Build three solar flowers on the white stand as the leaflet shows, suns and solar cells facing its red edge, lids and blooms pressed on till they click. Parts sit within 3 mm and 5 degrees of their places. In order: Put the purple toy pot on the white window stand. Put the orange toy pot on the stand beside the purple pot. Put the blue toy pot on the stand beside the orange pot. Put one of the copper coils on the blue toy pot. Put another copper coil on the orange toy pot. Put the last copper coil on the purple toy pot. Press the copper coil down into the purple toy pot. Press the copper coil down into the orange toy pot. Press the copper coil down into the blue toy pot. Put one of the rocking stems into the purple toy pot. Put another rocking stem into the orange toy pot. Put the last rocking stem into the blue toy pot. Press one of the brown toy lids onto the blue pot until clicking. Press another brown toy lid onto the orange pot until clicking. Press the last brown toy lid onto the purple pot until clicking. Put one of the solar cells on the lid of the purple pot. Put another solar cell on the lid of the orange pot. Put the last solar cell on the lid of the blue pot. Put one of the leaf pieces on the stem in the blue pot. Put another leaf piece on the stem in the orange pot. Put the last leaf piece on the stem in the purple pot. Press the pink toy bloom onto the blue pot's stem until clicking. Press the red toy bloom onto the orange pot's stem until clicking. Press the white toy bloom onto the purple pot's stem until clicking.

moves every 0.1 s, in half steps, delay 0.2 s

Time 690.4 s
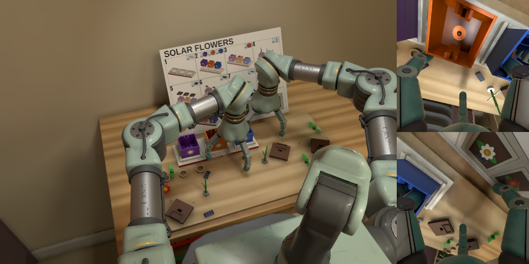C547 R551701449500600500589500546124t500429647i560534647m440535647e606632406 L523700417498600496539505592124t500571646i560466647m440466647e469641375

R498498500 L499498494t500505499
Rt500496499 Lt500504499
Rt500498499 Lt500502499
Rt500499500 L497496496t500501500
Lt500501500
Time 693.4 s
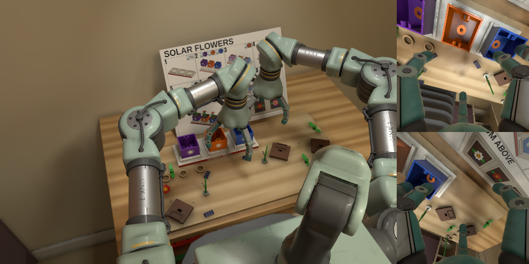C547 R550687449500600500588500547123t500431647i560534647m440535647e605623405 L523686417498600496539504592122t500569647i560466647m440466647e469631375

R523490470t500512500i490494500m510494500 L481496469t500488500i491505499m509505499
R546482446 L464492443502500500500i491505500m509505500
R562478425t500508500i490495500m510494500 L450490423504500499500t500491500i490506500m510506500
R578474408t500504500i490494500m510494500 L441490404504500497500i489506500m511506500e402514472
R585472400t500504500i490494500m510494500 L436490397504500497500t500496500i490506500m510506500e401514466
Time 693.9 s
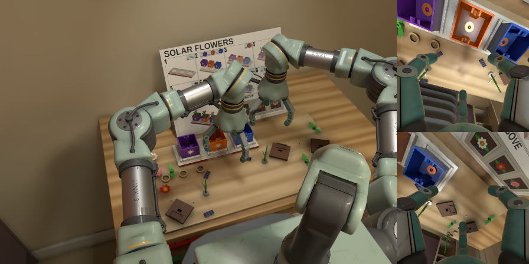C547 R557685442500600500588500547100t500442647i550529647m450529647e615622402 L518685410498600497539503592101t500558647i551471647m449471647e460630373

R588472398t500505500i490494499m510494499 L436490397t500495500i490506499m510506499e404516461
R590472398t500507500i490494494m510494494 L439488403502500500500t500493500i490506495m510506495
R590472398t500508500i489494490m510494490 L450492421t500492500i489506491m511506491
R588472398t500509499i489494488m511493488 L466492443500500500500t500491499i488507487m512507487
R585472400t500512493i490494491m510494491 L481496469t500488493i490506491m510506491
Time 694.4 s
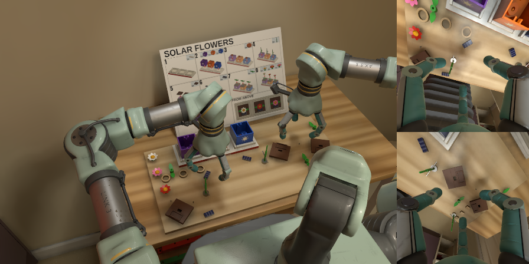C547 R574680423500600501588500547074t500449647i536521644m464521644e635620392 L506684391500600500539500592074t500551647i537479644m463479644e442633366

R580476407t500512490i491495495m510494495 L491496485t500488490i491505495m509505495
R565480426t500512488i491495498m509495498 Lt500488488i491505498m509505498
R546484448t500511492i495497499m505497499 Lt500489492i495503499m506503499
R523490470t500508496i495497500m505498500 Li495503500m505503500
Rt500506499 Lt500494499i497502500m503502500
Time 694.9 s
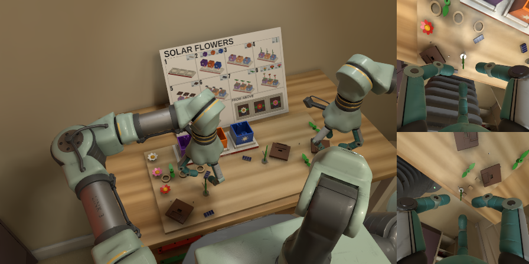C547 R591675402500600501588500547037t500469634i521512633m479512633e656624374 L502683386500600500539500592036t500531634i521488633m480488633e437633363

Rt500504499m503499500 Lt500496500
Rt500504500 Lt500495500
Rt500506500 Lt500494500
Rt500504499i497498498m503498498 Lt500496498i497501498m503501498
Rt500503500i499500500m500499500 Lt500498500i499500500m501500500
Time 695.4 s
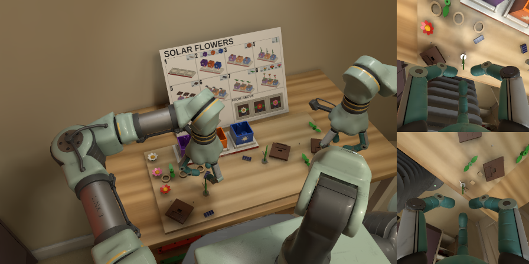C547 R593675401500600500588500547027t500476633i518510633m483510633e657624373 L502683386500600500539500592027t500524633i518490633m482490633e437633363

Lt500499500m500499500
Ri501501501m499501501 Lm499499501
Li501500500
hold
L499500496
L499510496
L500524498
L498544498502500498500
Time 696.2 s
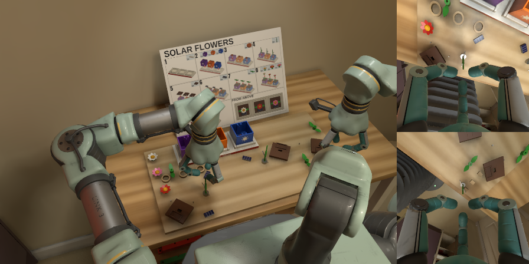C547 R593675401500600500588500547024t500480633i517510633m483510633e657624373 L502684386500600500539500592024t500520633i517490632m483490633e437633363

L498558498
L498560498
L500550498
L500534498
L499518496
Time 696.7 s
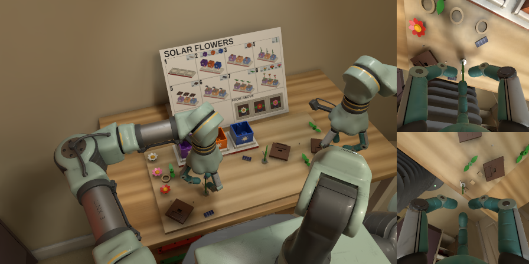C547 R593675401500600500588500547024t500480633i517510633m483510633e657624373 L502694386501600500539499592024t500520633i517490632m483490633e436640363

hold
hold
hold
Lt500495500i496502500m504503500
hold
Lt500495500i496502500m504503500
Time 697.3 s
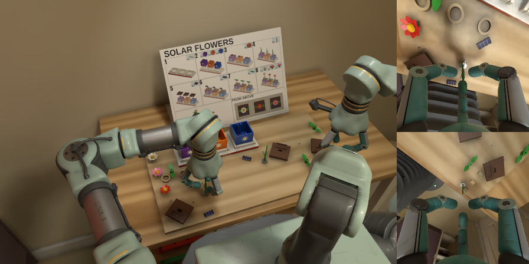C547 R593675401500600500588500547024t500480633i517510633m483510633e657624373 L502698386501600500539499592024t500520633i517490632m483490633e436643363

Lt500496500i496502500m505503500
Lt500496500i496502500
Lt500496500i496502500m505503500
Lt500495500i496502500m505503500
Lt500495500i496502500m505503500
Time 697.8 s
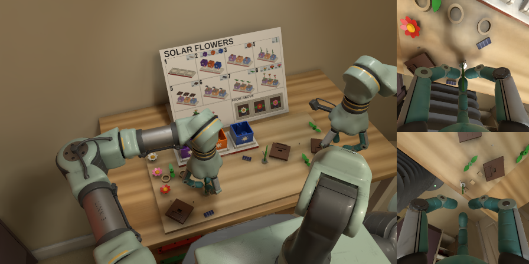C547 R593675401500600500588500547024t500480633i517510633m483510633e657624373 L502698386501600500539499592008t500512633i511494633m490494633e436643363

Lt500495500i496503500m505503500
Lt500499499i498501499m502501498
Lt500497497i496503496m505503495
Lt500497496i495503495
hold
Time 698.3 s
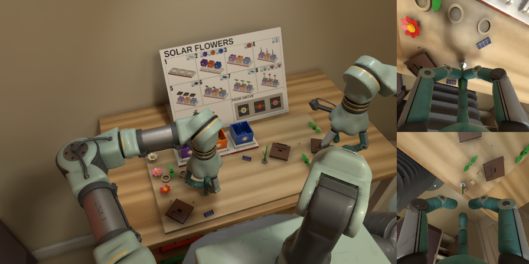C547 R593675401500600500588500547024t500480633i517510633m483510633e657624373 L502698386501600501539499592002t500509634i509495634m493496634e436643363

Lt500498498i497502497m504502497
Li498501499m503502498
Lt500498499
hold
Li497502498
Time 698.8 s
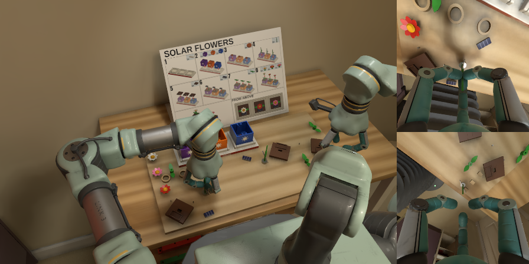C547 R593675401500600500588500547024t500480633i517510633m483510633e657624373 L502698386501600500539499592002t500509632i509495632m493496633e436643363

L498492500
L496482503
L492464515500502500500
L485446533500504500500
L477436559500506500500
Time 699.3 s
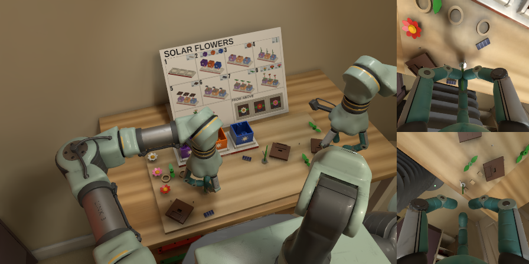C547 R593675401500600500588500547024t500480633i517510633m483510633e657624373 L502695387501600500539499592002t500509633i509495632m493496633e436641363

L469436580500508500500
L462442598500510500500
L459450606502512500500
L458460609502512500500e535468514
L459472604502512500500e542480519
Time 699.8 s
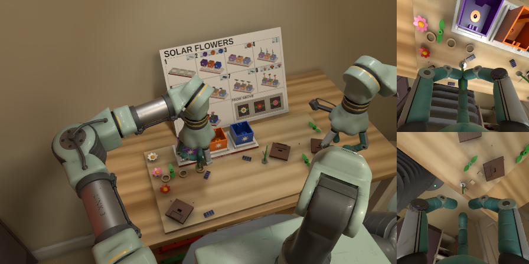C547 R593675401500600500588500547024t500480633i517510633m483510633e657624373 L497684402501600500544500590002t500509633i509495632m493496633e437632363

L464484589502510500500t500497498i496502497m504502497e544490523
L473496565502508502500
L482500539
R499496496 L491502518
hold
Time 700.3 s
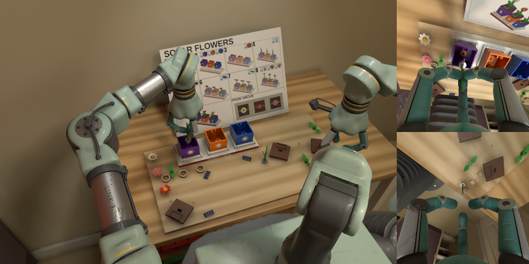C547 R593675401500600500588500547024t500480633i517510633m483510633e657624373 L490680423501600500551500586002t500509632i509495632m493496633e445627366

hold
hold
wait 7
L499500496500502498500
L501506496
L501518494500504498500
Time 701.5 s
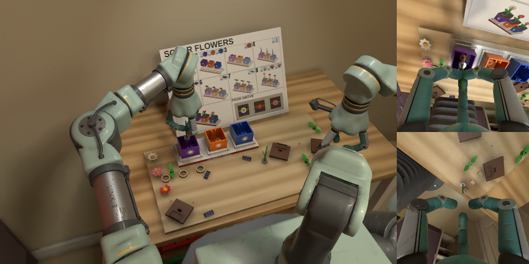C547 R593675401500600500588500547024t500480633i517510633m483510633e657624373 L489680424500600501551499586002t500509632i509495632m493496633e446627367

L501530494
L499538494
L499540496498502500500
L499534496
L499526496
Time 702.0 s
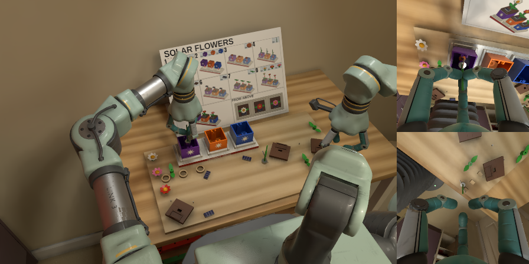C547 R593675401500600500588500547024t500480633i517510633m483510633e657624373 L489685424501600500553499585002t500509632i509495632m493496633e446630367

L499518496
L497510496
hold
hold
L500498498
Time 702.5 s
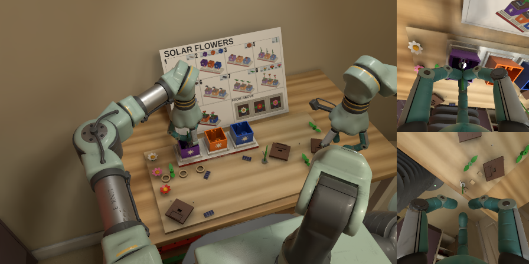C547 R593675401500600500588500547024t500480633i517510633m483510633e657624373 L489691424501600499554500584002t500509632i509495632m493496633e445634368

hold
hold
Li497502498m503502498
Lt500499499i499501499m501501499
Lt500501500i501500500m499500500
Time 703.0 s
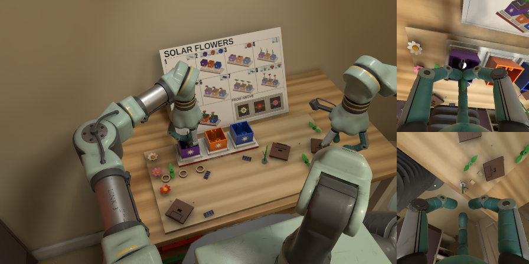C547 R593675401500600500588500547024t500480633i517510633m483510633e657624373 L489691424501600499554500584003t500509632i509495632m493496633e446634368

Lt500502500i502499500m498499500
Lt500504500i503498500m497498500
Lt500505500i504498500m496498500
Lt500509500i507496500m491495500
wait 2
Li502499501
hold
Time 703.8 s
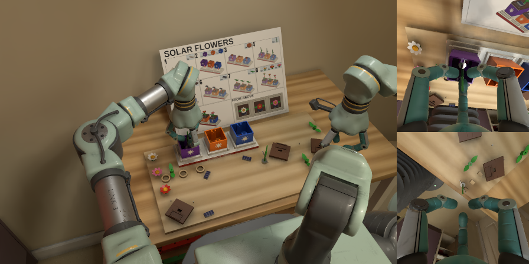C547 R593675401500600500588500547024t500480633i517510633m483510633e657624373 L489691424501600499554500584021t500519632i516491632m484491633e446634368

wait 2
R500506498 L497486496
R499514496 L497474496t500504500i503498500m497498500
R499530496 L497450494t500509501i508495500m492495500
R499538496 L492434491
R500538498 L476426480502504500500t500505500i505497500m495497500
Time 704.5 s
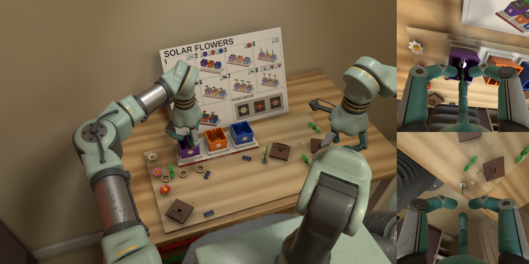C547 R593676401500600500588500547024t500480633i517510633m483510633e657625373 L489689424501600500554500584027t500522632i519490633m481489633e446631368

R500528498 L454432465502506500500
R497514496 L426448444500510500500
R497504496 L405466429500514500500
L391480419500516500500e401494428
L388488415500516500500e402502421
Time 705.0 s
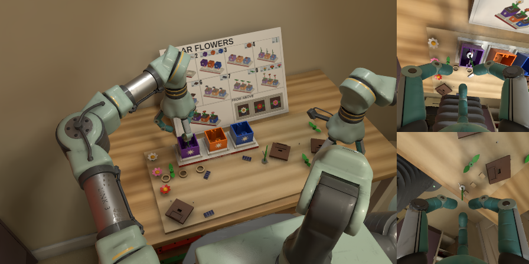C547 R593683401500600500588500547024t500480633i517510633m483510633e657627374 L481676418501600500557499582042t500529633i525486633m475486633e435623360

L388492415498516500500
L389494417498516500500
L389496417498516500500
L388498415500516500500
L386498416500518500500
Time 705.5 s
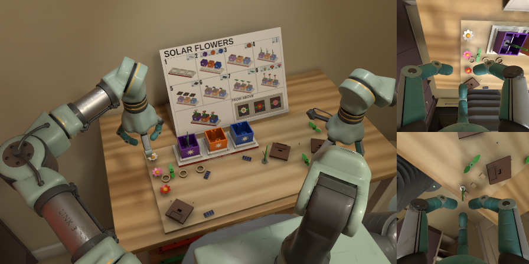C547 R593683401500600500588500547024t500480633i517510633m483510633e658628373 L456674400501600500567499574042t500529633i525486633m475486633e414622341

L386500414500518500500
L386500416498516502500
L389500417498516502500
L393500421498516502500
L400502426500516500500
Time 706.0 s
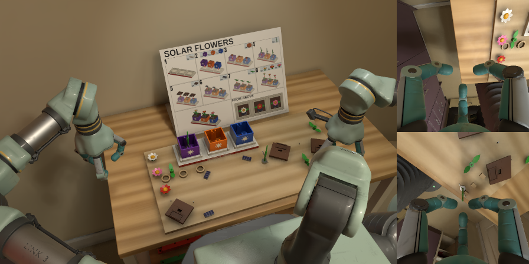C547 R593683401500600500588500547024t500480633i517510633m483510633e658628373 L434674384501600501575499566042t500529633i525486633m475486633e402623321

L421502438500512500500
L444500455500508500500
L469498475
hold
hold
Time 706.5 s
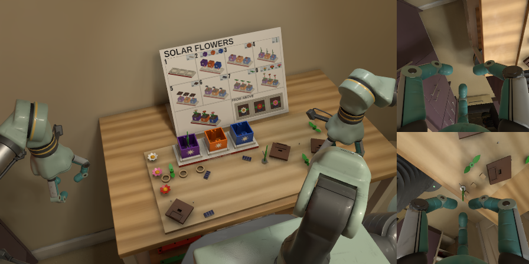C547 R592683401500600500588500547024t500480633i517510633m483510633e657628374 L413675370501600501582499558042t500529633i525486633m475486633e395625301

hold
hold
L502498498
hold
hold
hold
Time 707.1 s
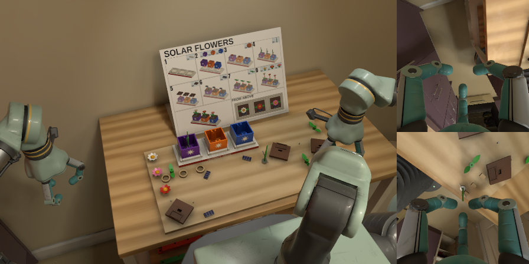C547 R593683401500600500588500547024t500480633i517510633m483510633e657628374 L412675369500600500582500558042t500529633i525486633m475486633e395625301

hold
R502498500 L504498499
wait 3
R502498498
hold
R502500498
R502510498
R502524498
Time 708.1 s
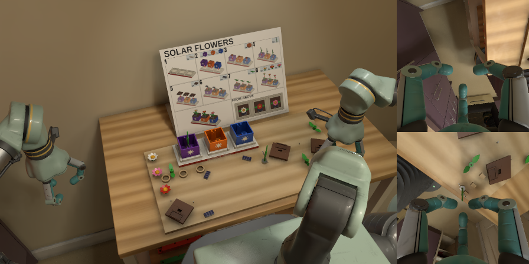C547 R593683401500600500588500547024t500480633i517510633m483510633e658628373 L412675369500600500582500558042t500529633i525486633m475486633e395625301

R502544498
R500558498
R500560498
R499550496
R502532498
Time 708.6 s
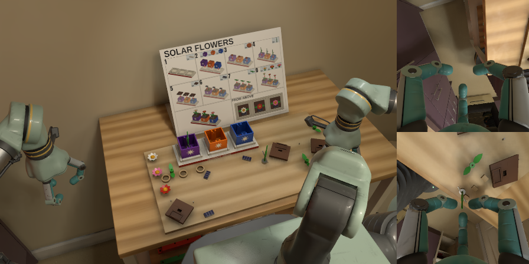C547 R593693401500600500588500547024t500480633i517510633m483510633e658631374 L412675369500600500582500558042t500529633i525486633m475486633e395625301

R502518498
hold
hold
hold
Rt500505500i496498500m503498500
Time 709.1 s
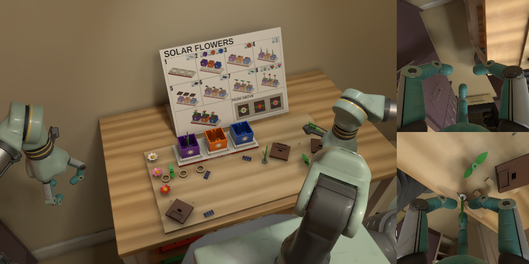C547 R593698401500600500588500547024t500480633i517510633m483510633e658633374 L412675369500600500582500558042t500529633i525486633m475486633e395625301

Ri496497500m504497500
Rt500505500i496497500m504497500
Rt500504500i495497500m504497500
Rt500504500i495497500m504498500
Rt500504500i495497500m505498500
Rt500505500i495497500m505498500
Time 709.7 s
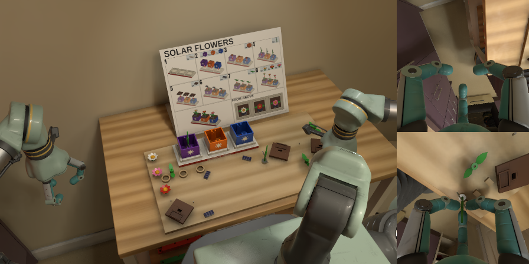C547 R593698401500600500588500547012t500486633i512507633m488507633e658633374 L412675369500600500582500558042t500529633i525486633m475486633e395625301

Rt500505500i495497500m505497500
Rt500500499i497499500m502498500
Rt500501498i497498497m503498497
Rt500503497i495497495m505497495
Rt500504497
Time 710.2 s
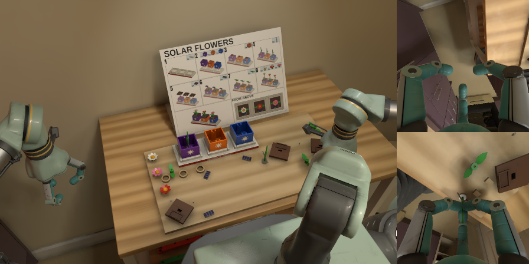C547 R593698401500600500588500547003t500490633i507504634m492505634e658633374 L412675369500600500582500558042t500529633i525486633m475486633e395625301

Rm504498497
Ri496498497
Rt500503498
hold
R500496498
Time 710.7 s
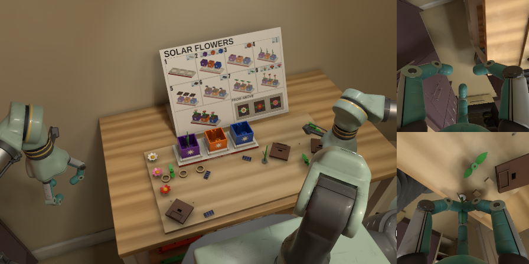C547 R593698401500600500588500547002t500490632i507504633m492505632e658633374 L412675369500600500582500558042t500529633i525486633m475486633e395625301

R498484498500502500500
R492470501500504500500
R477446506500510500500
R456428514500518500500
R429420522500528500500
R406424530500538500500e414442567
R388436535500546500500
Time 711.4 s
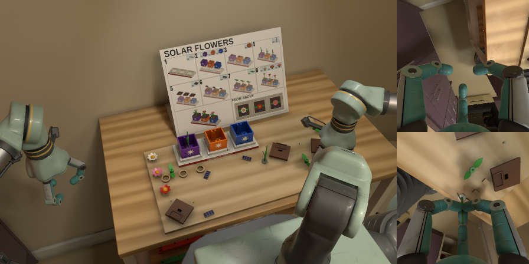C547 R590690402500600500591500542002t500490632i507504633m492505632e655630377 L413675369500600500582500558042t500529633i525486633m475486633e395625301

R379446539500550500500
R377456539500552500500
R375464541500552500500
R375470541502552500500
R373476542502552500500
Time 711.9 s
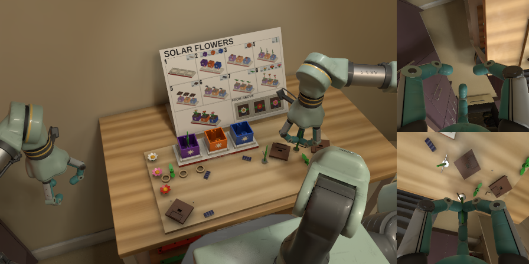C547 R563676412501600499600499506002t500490632i507504633m492505632e629618395 L412675369500600500582500558042t500529633i525486633m475486633e395626301

R371482542502552502500
R371488542502554502500
R373498542502554502500
R375506541502552500500
R385520538502548502500
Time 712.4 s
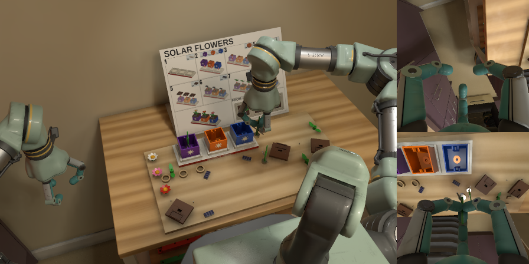C547 R535672422501600500594499467002t500490632i507504633m492505632e600616404 L412675369500600500582500558042t500529633i525486633m475486633e395626301

R398534533502544502500
R427540525502532502500
R454536516500520502500
R481522507500510502500
hold
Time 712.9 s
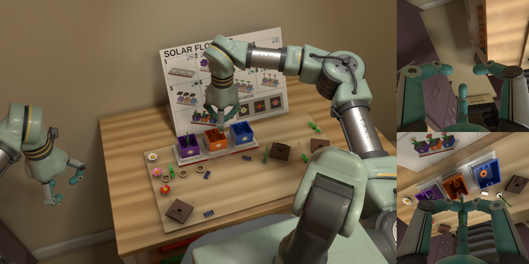C547 R514677429501600500580499439002t500490632i507504633m492505632e580620406 L412675369501600500582499558042t500529633i525486633m475486633e395626301

R502500500
hold
hold
R502498498
hold
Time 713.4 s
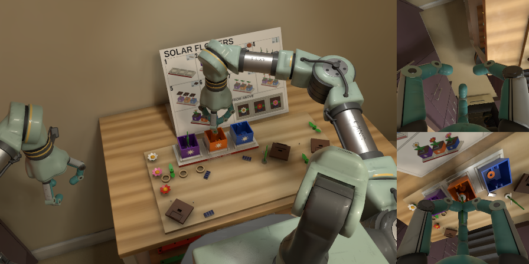C547 R511680430500600500577500436002t500490632i507504633m492505632e577622406 L412675369501600500582499558042t500529633i525486633m475486633e395625301

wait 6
R506498499
hold
hold
R504496497m504497497
hold
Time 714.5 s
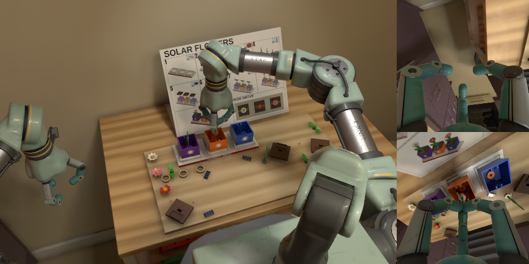C547 R511681431500600500577500436002t500490632i507504633m492505632e578622406 L412675369501600500582499558042t500529633i525486633m475486633e395626301

hold
R502502498502504498500
R502508498502508498500
R502520498504512497500
R504530497502514498500
R504536497502510498500
R504538499
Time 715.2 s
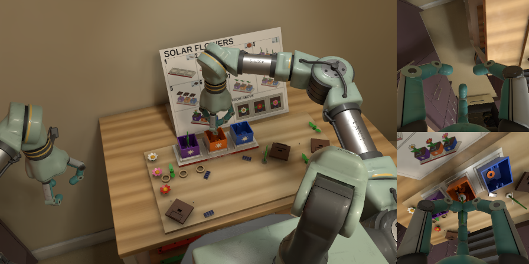C547 R511683430502600501574499432002t500490632i507504632m492504632e577623406 L412675369501600500582499558042t500529633i525486633m475486633e395626301

R504532497
R504526497
R504516497
R504510497
hold
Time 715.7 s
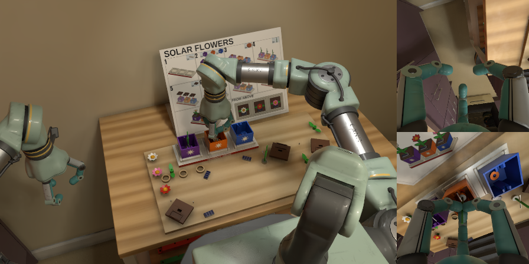C547 R511690430503600501571499430002t500490632i507503632m492504632e577627407 L412675369501600500582499558042t500529633i525486633m475486633e395626301

R502500500
hold
hold
hold
R504498497t500501499i498499498m502498498
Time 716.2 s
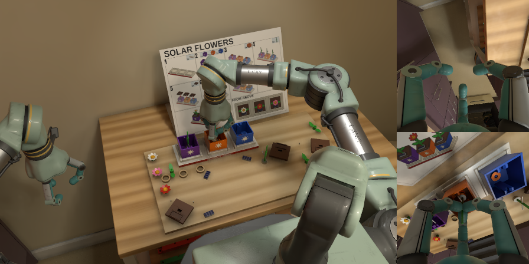C547 R511691431503600501571499430002t500490632i507503632m492504632e577629407 L412675369501600500582499558042t500529633i525486633m475486633e395626301

Rt500500501i499500500m501500500
Rt500498500i501501500m499501500
Rt500497500i502501500m497502500
Rt500496500i503502500m496502500
Rt500492500i508505500m493504500
Ri508505500m493504500
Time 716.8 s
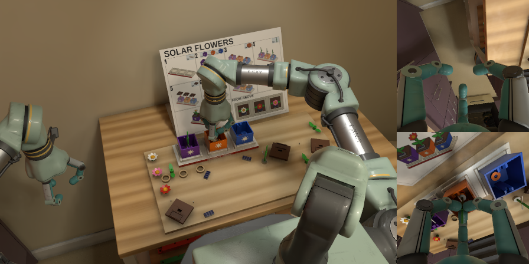C547 R511691430503600501571499430007t500487633i509505633m490506632e577629407 L412675369501600500582499558042t500529633i525486633m475486633e395626301

hold
Rt500498500
hold
Ri501501500
hold
hold
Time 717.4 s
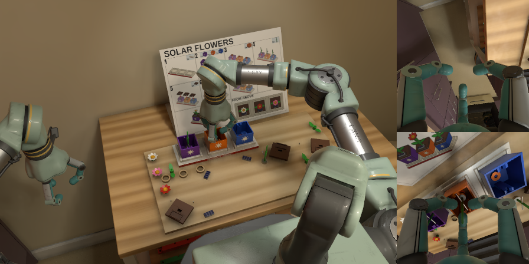C547 R511691430503600501571499430024t500480633i517510633m483510632e577629407 L412675369501600500582499558042t500529633i525486633m475486633e395626301

hold
R502488498
R502474498
R504452497
R508436497
R525432490
R546438482
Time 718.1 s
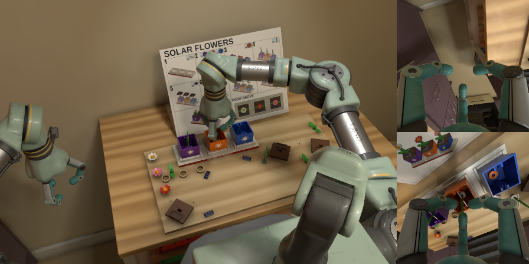C547 R511687430503600501571499430024t500480633i517510633m483510632e577626407 L412675369501600500582499558042t500529633i525486633m475486633e395626301

R574460471
R599482461498500502500
R614504456
R618516454
R614524454498500502500
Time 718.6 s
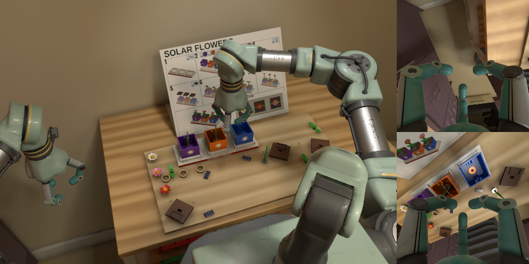C547 R524677425502600501571500430024t500480633i517510633m483510632e589619406 L412675369501600500582499558042t500529633i525486633m475486633e395625301

R606526456
R585522465
R563514475
R534506486
hold
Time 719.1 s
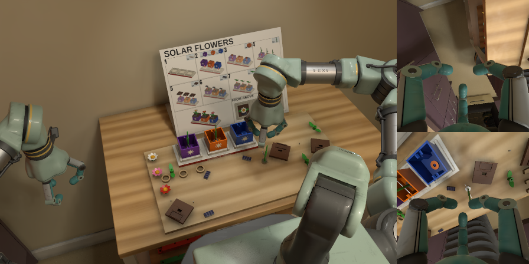C547 R546682416500600501571501430024t500480633i517510633m483510632e614623403 L412675369501600500582499558042t500529633i525486633m475486633e395626301

hold
R502498498
hold
hold
hold
R502510498
